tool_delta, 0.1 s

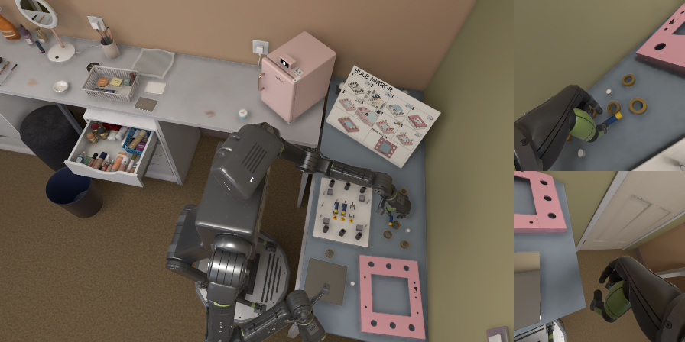R 183 1353 148, -9 98 18, 58 20 -79, 6, tips 18 32 106, 18 62 108, 7 43 74, -10 40 66, -21 39 60. L 570 1398 577, 4 100 -1, -95 4 32, 10, tips 15 -29 124, 15 -64 125, 6 -43 75, -10 -41 66, -21 -39 59. Base. Camera 1441, 0 87 49, 100 0 0

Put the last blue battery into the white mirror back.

R500500500500500500501t500500500i500499500m500500500r500500499l501500499 L500502505500500499501t500500500i500500500m500500500r500500500l500500500
